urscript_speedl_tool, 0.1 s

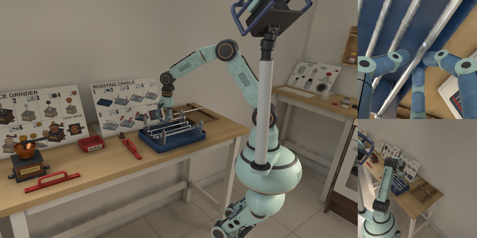R -40 613 1406, -2 100 -2, -60 0 80, 18, tips 0 -20 147, 13 9 145, -13 9 146. Base. Camera 1604, 3 39 92, 100 -6 0

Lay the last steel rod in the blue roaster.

speedl(in_tool([-0.003, 0.003, -0.111, 0.00, 0.00, 0.00]), a=5)
rq_move(217)
set_thumb([0.000, 0.000, 0.000])
set_index([0.000, 0.000, 0.000])
set_middle([0.000, 0.000, 0.000])
set_base([0.000, 0.000, 0.00])
